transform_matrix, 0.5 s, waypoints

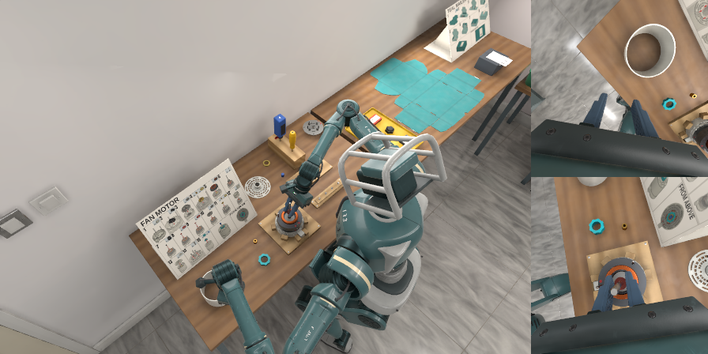R 349 18 908, 13 43 -89, 96 -27 1, 21. L 320 414 961, 0 0 -100, 39 -92 0, 43. Base. Camera -11 625 2147, 35 -46 -82, -83 -56 -4
right matrix: 0.235 0.964 0.126 0.349 0.861 -0.266 0.433 0.018 0.451 0.007 -0.893 0.908; gripper: 0.021
left matrix: 0.922 0.388 -0.001 0.320 0.388 -0.922 0.001 0.414 -0.001 -0.001 -1.000 0.961; gripper: 0.043
base: 0.000 0.000 0.000

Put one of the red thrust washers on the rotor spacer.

right matrix: 0.242 0.962 0.126 0.350 0.861 -0.272 0.429 0.018 0.448 0.005 -0.894 0.900; gripper: 0.020
left matrix: 0.924 0.383 -0.001 0.320 0.383 -0.924 0.002 0.414 0.000 -0.003 -1.000 0.961
